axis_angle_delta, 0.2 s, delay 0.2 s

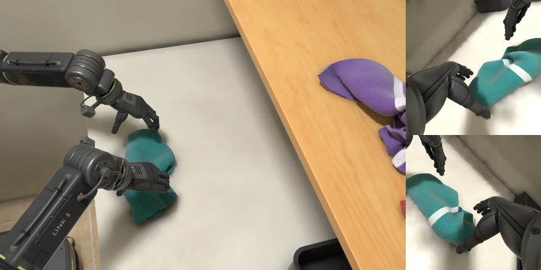R 525 -64 87, -7 8 -99, 99 15 -6, 81, tips 13 -10 103, 18 88 104, 3 89 105, -11 91 102, -23 85 87. L 533 94 85, -8 -7 -99, -98 18 6, 81, tips 13 10 103, 18 -88 104, 3 -89 106, -11 -90 102, -23 -86 87. Base. Camera 529 -493 851, 17 57 -81, 97 -25 4

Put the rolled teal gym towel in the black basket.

right position: -0.2 1.1 -4.1; rotation: -0.24 0.79 -0.57 3.1; thumb: 0.0 0.0 0.0; index: 0.0 0.0 0.0; middle: 0.0 0.0 0.0; ring: 0.0 0.0 0.0; little: -0.1 0.3 -0.2
left position: 0.2 0.2 -4.2; rotation: 0.10 0.75 -0.65 2.8; thumb: 0.0 0.0 0.0; index: 0.0 -0.1 0.1; middle: 0.0 0.0 0.0; ring: 0.0 0.0 0.0; little: -0.1 -0.3 -0.2
base: 0.0 0.0 0.0
